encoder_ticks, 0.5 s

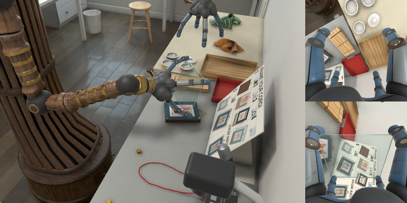R joints 57 6 -57 113 45 -54 12, 759 -113 176, 79 54 -29, 59 -51 63, 195, tips 0 -120 172, 122 0 171, 0 122 171, -122 0 171. L joints 41 85 -86 85 84 -93 -33, 776 250 255, 1 0 -100, -23 97 0, 195, tips 0 110 179, 110 0 179, 0 -109 179, -110 0 179. Torso joints 359. Base. Camera 772 -1023 822, -14 76 -63, 98 20 2
2695,2113,1403,3338,2561,1438,2187,195,0,-120,172,122,0,171,0,122,171,-122,0,171,2517,3015,1067,3017,3007,991,1669,195,0,110,179,110,0,179,0,-109,179,-110,0,179,359,0,0,2048

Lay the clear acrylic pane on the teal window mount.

2559,2303,1382,3314,2392,1164,2582,195,-1,-116,174,117,2,173,4,117,174,-115,-3,174,2518,3014,1067,3018,3007,991,1669,195,0,110,179,110,0,179,0,-110,179,-110,0,179,360,0,0,2048
